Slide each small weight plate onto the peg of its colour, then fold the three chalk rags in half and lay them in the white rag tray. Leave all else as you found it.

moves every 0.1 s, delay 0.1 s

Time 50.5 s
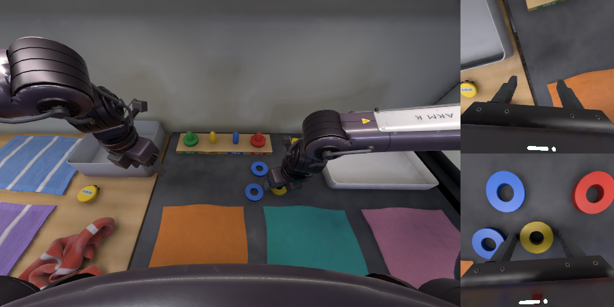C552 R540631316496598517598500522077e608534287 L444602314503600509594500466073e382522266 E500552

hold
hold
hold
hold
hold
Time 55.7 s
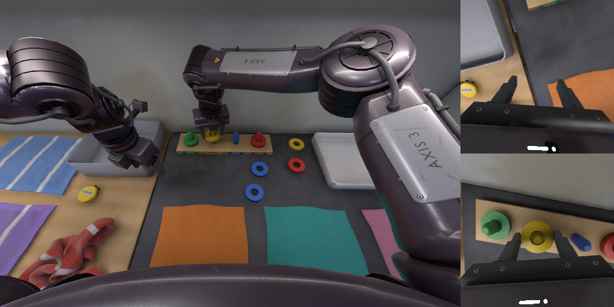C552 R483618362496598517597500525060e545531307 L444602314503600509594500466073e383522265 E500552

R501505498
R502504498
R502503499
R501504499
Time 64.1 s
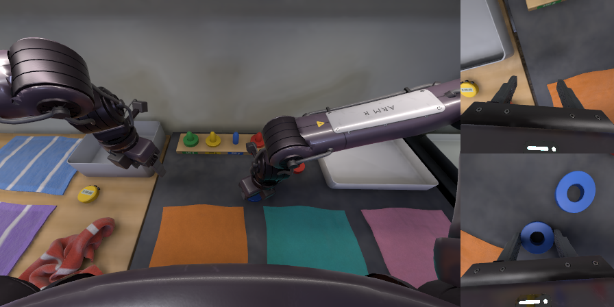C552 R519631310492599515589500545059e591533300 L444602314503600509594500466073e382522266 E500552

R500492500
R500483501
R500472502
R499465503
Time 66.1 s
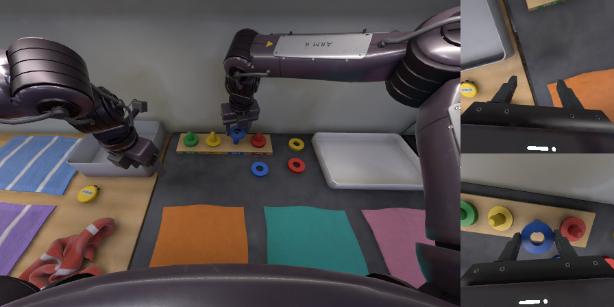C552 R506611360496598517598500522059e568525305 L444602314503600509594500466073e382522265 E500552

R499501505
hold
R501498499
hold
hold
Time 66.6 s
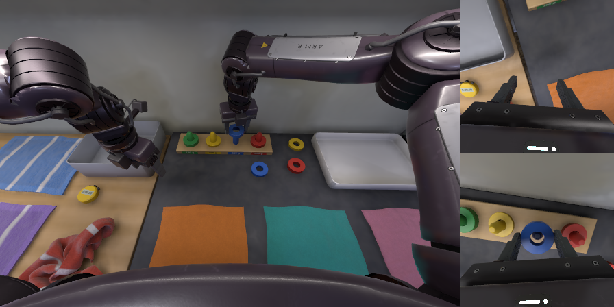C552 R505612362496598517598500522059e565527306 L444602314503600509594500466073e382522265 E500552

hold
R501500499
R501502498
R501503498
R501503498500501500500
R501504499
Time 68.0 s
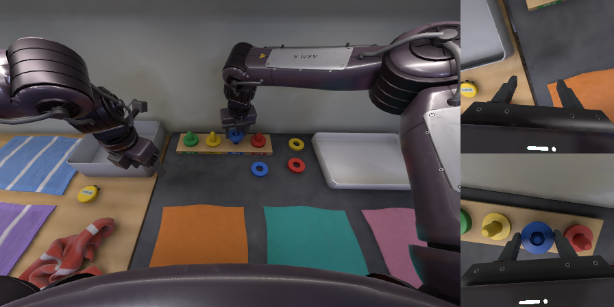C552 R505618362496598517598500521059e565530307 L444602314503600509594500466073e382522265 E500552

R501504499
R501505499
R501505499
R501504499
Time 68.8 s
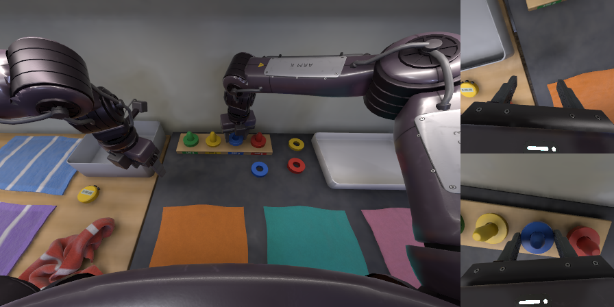C552 R505623362496598517598500521059e565533308 L444602314503600509594500466073e382522265 E500552

R501504499e496501501
R501504499
R501503499
R501503498
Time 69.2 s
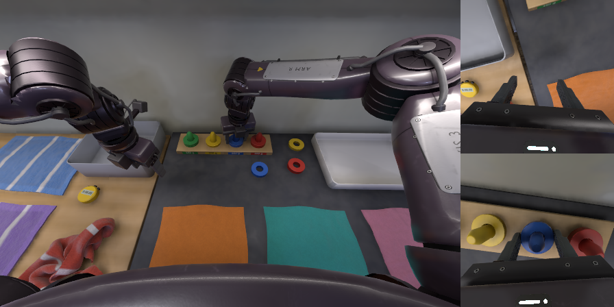C552 R505626362496598517598500521059e565534308 L444602314503600509594500466073e382522265 E500552

hold
hold
R501499499
hold
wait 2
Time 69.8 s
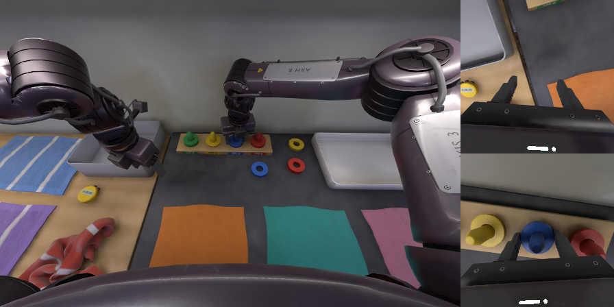C552 R505626362496598517598500521059e565534308 L444602314503600509594500466073e382522266 E500552

hold
hold
hold
hold
hold
R501499499500500500513
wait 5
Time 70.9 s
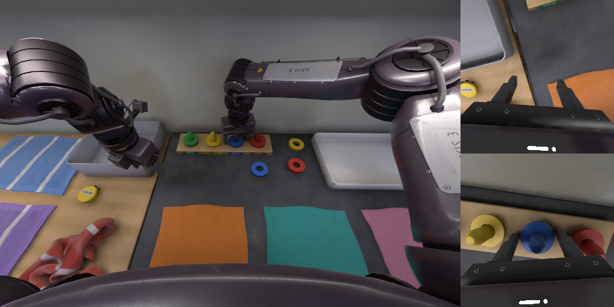C552 R505626362496598517598500521072e565534308 L444602314503600509594500466073e382522266 E500552

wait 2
R501493496
R501487491
R501486479
R502489467
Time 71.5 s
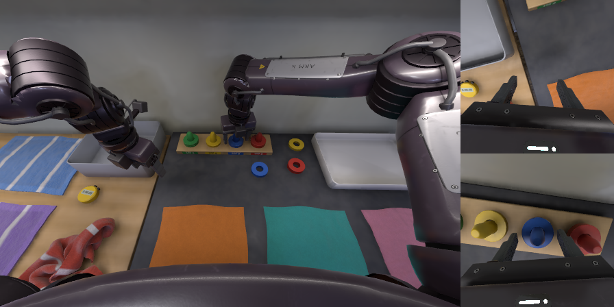C552 R505623360496598517598500521072e566532308 L444602314503600509594500466073e382522265 E500552

R507492462
R514494463499500500503e522494493
R524496467e528493490
R532497472
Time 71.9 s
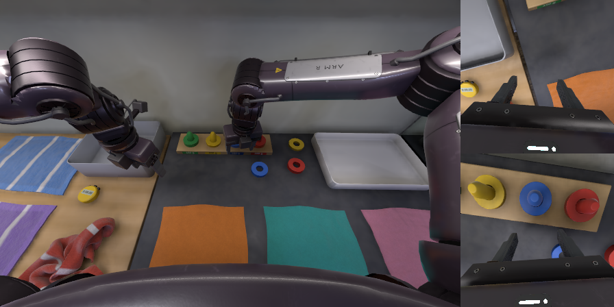C552 R509619344496598517598500521072e575529305 L444602314503600509594500466073e382522266 E500552

R536499474
R535500476
R525507482
R514514489
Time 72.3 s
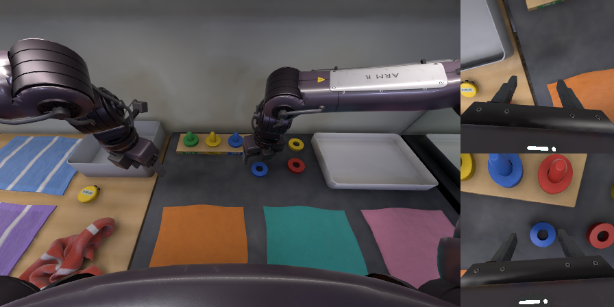C552 R524620334496598517598500521075e591529299 L444602314503600509594500466073e382522266 E500552

R506517495
R502514499500500500500
R500508499
R500502499
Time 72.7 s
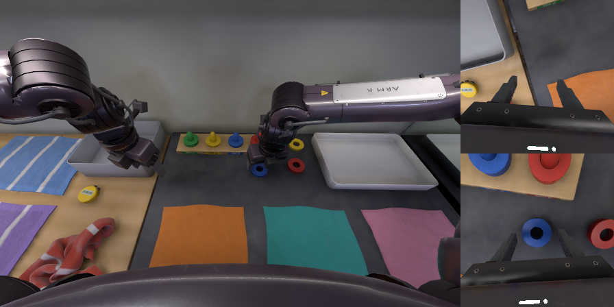C552 R526626332496599516598500521075e594532298 L444602314503600509594500466073e382522266 E500552

Re498496500
hold
hold
R500501500
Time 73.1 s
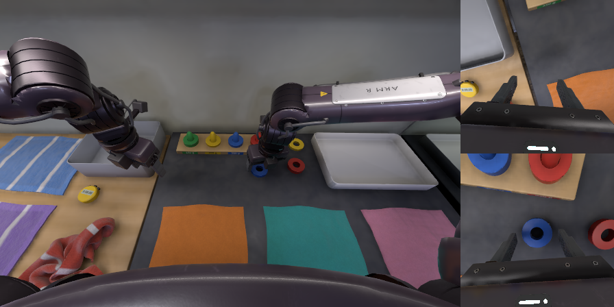C552 R526626332496599517598500521075e594532298 L444602314503600509594500466073e382522266 E500552

R500503500
R500506500
R500507500
R500507500
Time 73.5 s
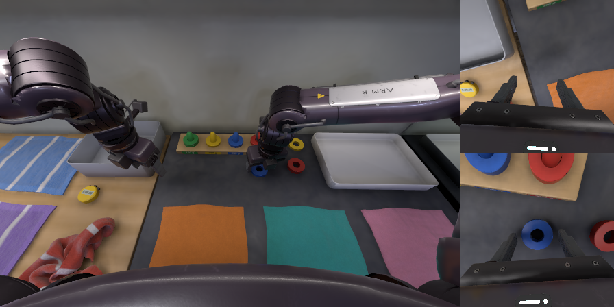C552 R526628332496599517598500521075e593532298 L444602314503600509594500466073e382522266 E500552

R500506500
R500504500
R500503500
hold
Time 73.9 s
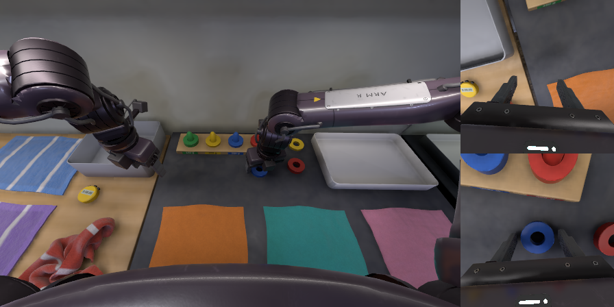C552 R526631333496599517598500521075e593534299 L444602314503600509594500466073e382522266 E500552

hold
R501499499
hold
R501499499500500500476
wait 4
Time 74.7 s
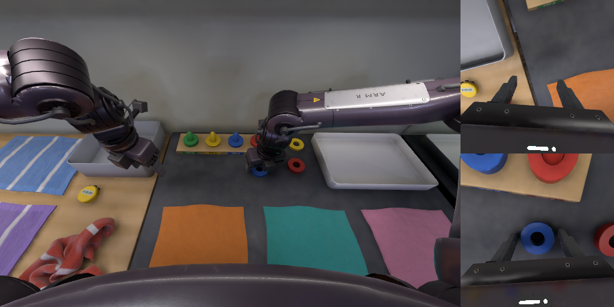C552 R526631333496599516598500521070e593534299 L444602314503600509594500466073e382522266 E500552

hold
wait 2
R500499499501500500492
hold
hold
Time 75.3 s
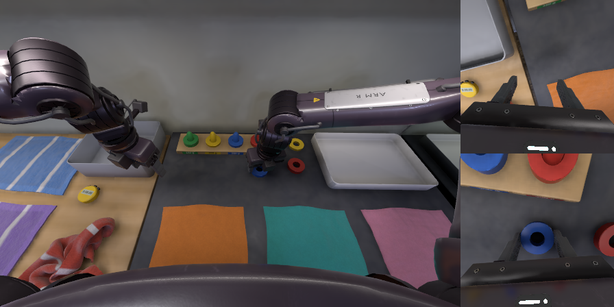C552 R526631333496599517598500521058e593534299 L444602314503600509594500466073e382522266 E500552

R500492500
R499483500
R498472501
R498465502
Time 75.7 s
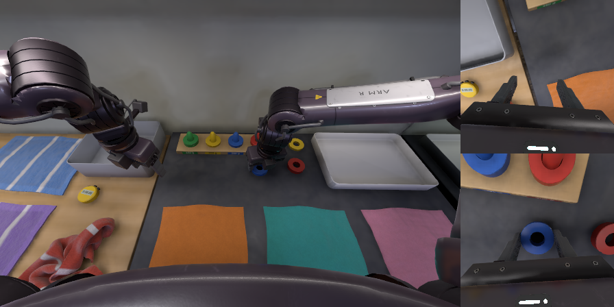C552 R526628333496598517598500521058e593533298 L444602314503600509594500466073e382522266 E500552

R496464505e496482496
R494468509e491483498
R490475515
R485483521
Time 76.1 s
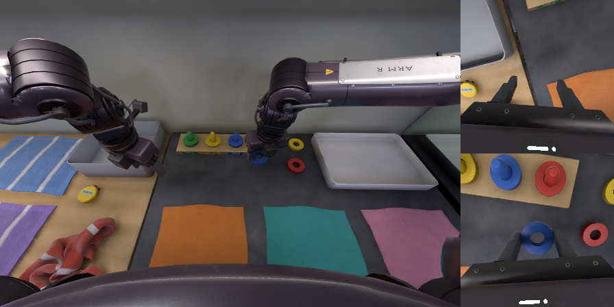C552 R524613336496598517598500521058e592526297 L444602314503600509594500466073e382522266 E500552

R481491526
R479496530
R478499531
R479500530
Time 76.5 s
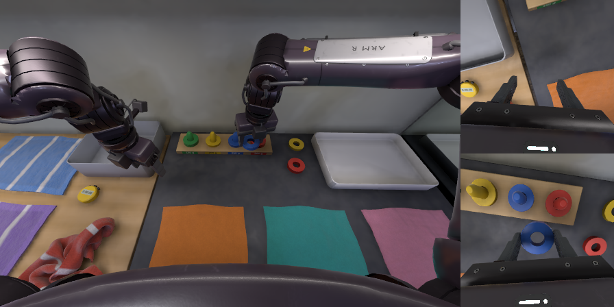C552 R515609347496599517598500521058e581524301 L444602314503600509594500466073e382522266 E500552

R482502526e469502509
R486505521
R490505515
R494504510
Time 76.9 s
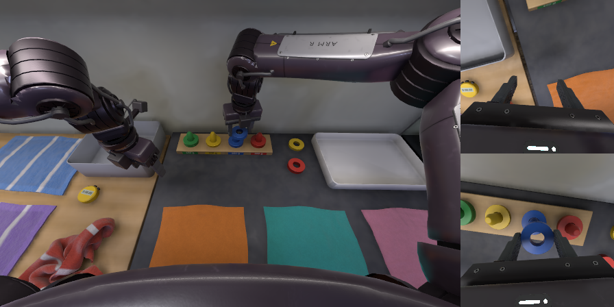C552 R507611359496599517598500521058e568526305 L444602314503600509594500466073e382522265 E500552

R498501504
R500499500
hold
hold
R501499499
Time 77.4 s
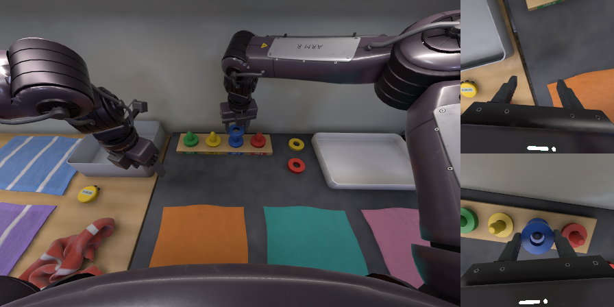C552 R505612362496598517598500521058e565527306 L444602314503600509594500466073e382522265 E500552

R501501499
R501503498500499500500
R501504498
R501504498
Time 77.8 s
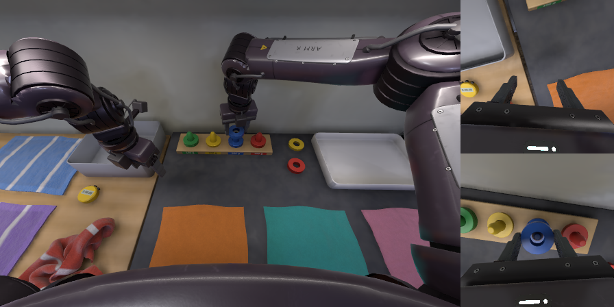C552 R505613362496598517598500522058e565528306 L444602314503600509594500466073e382522265 E500552

R501504499
R502504499
R501505498
R501505498
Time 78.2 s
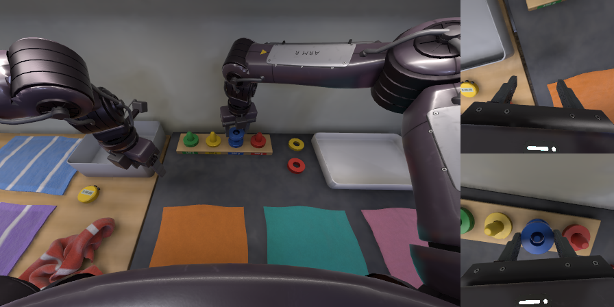C552 R505616362496598517598500522058e565529307 L444602314503600509594500466073e382522265 E500552

R501504499
R501503499
R501504499
R501504499
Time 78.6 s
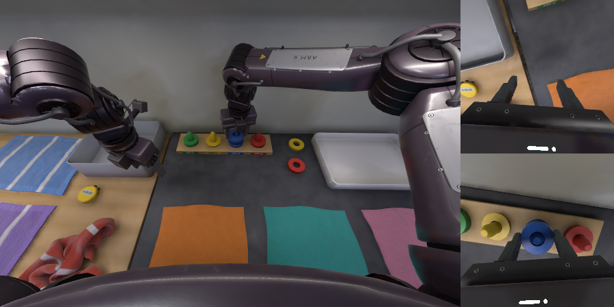C552 R505618362496598517598500522058e565530307 L444602314503600509594500466073e382522265 E500552

R501504499
R501504498
R501504498
R501504499
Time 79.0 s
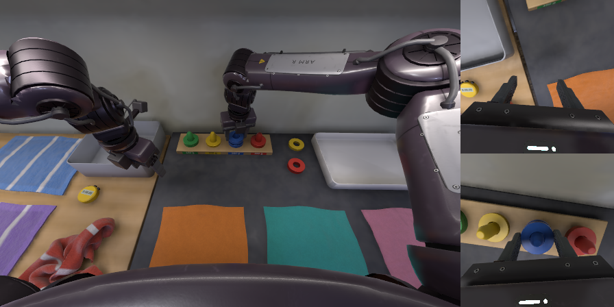C552 R505621362496598517598500522058e565532307 L444602314503600509594500466073e382522265 E500552

R501504499
R501503499
R501502499
hold
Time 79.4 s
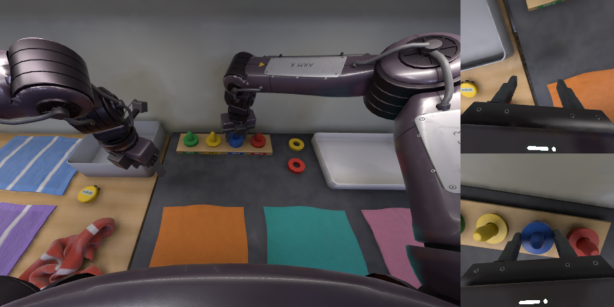C552 R505623362496598517598500522058e565533308 L444602314503600509594500466073e382522266 E500552

R501499499500500500500
hold
hold
hold
hold
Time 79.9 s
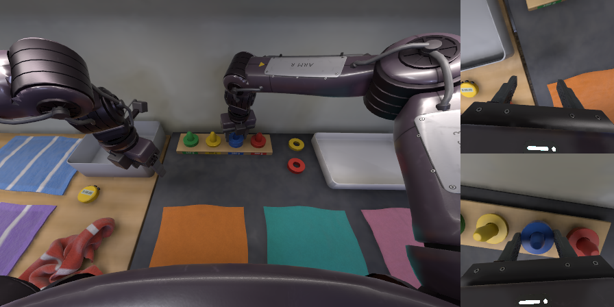C552 R505623362496598517598500522058e565533308 L444602314503600509594500466073e382522266 E500552

hold
R501499498500500500514
hold
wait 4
R501500499
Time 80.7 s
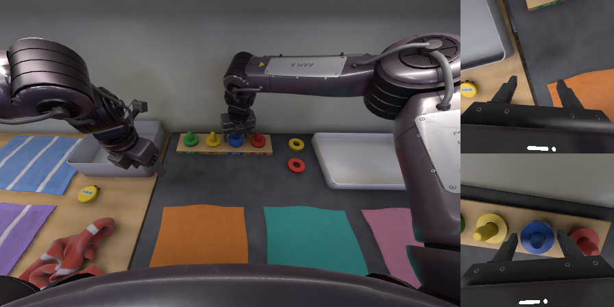C552 R505623362496598517598500522072e565533308 L444602314503600509594500466073e382522265 E500552

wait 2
R501498499
R501491496
R501484492
R501484480
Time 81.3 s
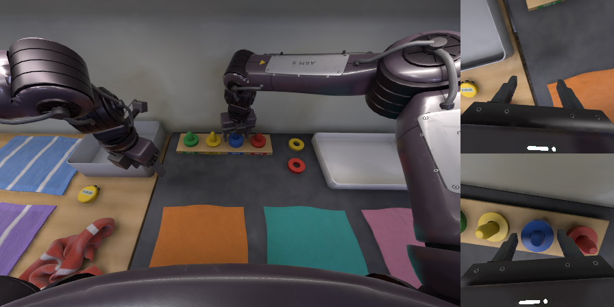C552 R505620361496599517598500522072e566532308 L444602314503600509594500466073e382522265 E500552

R502487469
R509492466500501500500
R517495469e523495493
R528498477499502500500e529495490
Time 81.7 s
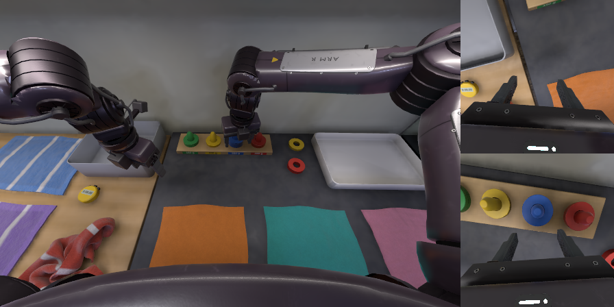C552 R508616349496598517598500521072e573529306 L444602314503600509594500466073e382522266 E500552

R538500485499503500500
R543500489500503500500
R544501491500503500503
R545501491500503500500
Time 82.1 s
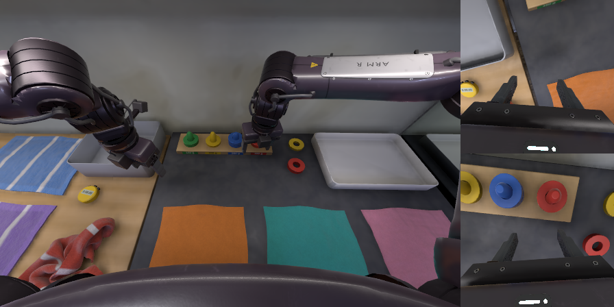C552 R524616343497598517598500517072e588528300 L444602314503600509594500466073e382522266 E500552

R545501491500503500500e532502479
R545501491500503500500
R544501491500503500500
R544502491500503499500
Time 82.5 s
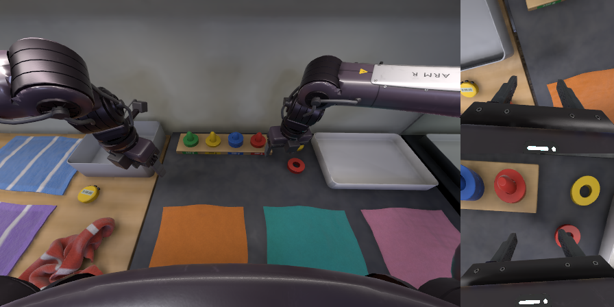C552 R544616340497598517599501513075e604530290 L444602314503600509594500466073e382522266 E500552

R542503491500503499500
R530509493
R516515496500501500500e507505493
R506516498
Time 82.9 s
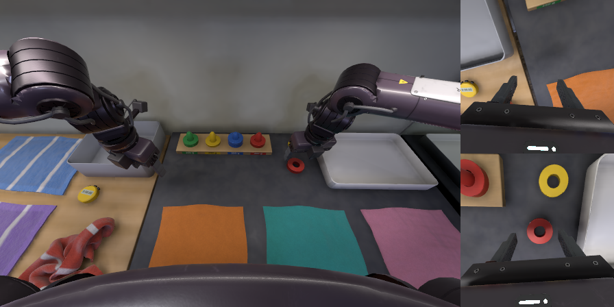C552 R559620337498598518600500510075e615534280 L444602314503600509594500466073e382522266 E500552

R501513500
R500508499
R500502499500500500500
hold
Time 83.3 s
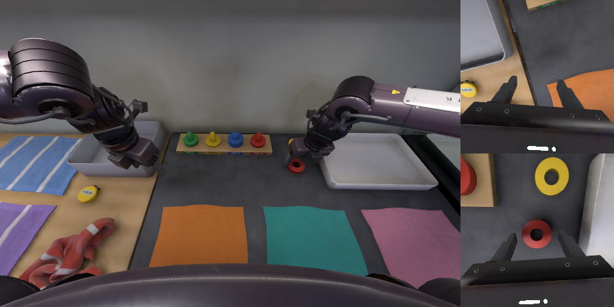C552 R560625337498598517600500509075e615536279 L444602314503600509594500466073e382522266 E500552

hold
R499501499
R499504499
R500508499
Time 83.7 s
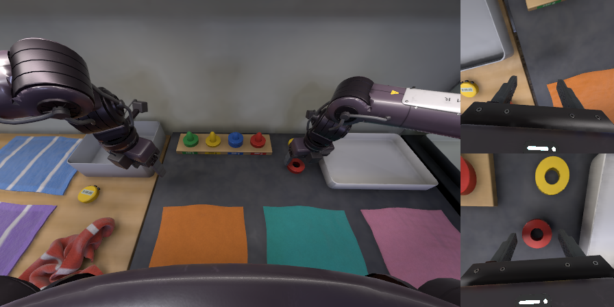C552 R559625337498598517600500509075e615536280 L444602314503600509594500466073e382522266 E500552

R500510499
R500509499
R499507499
R499505499
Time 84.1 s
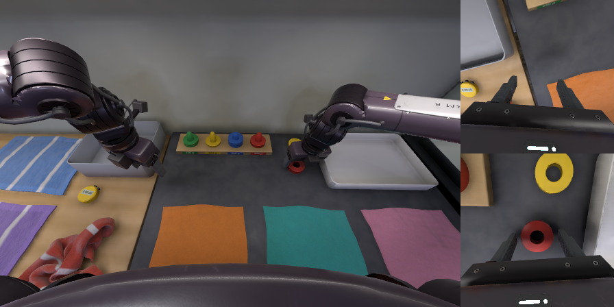C552 R559630337498598517600500509075e615538281 L444602314503600509594500466073e382522266 E500552

R500504499
hold
hold
hold
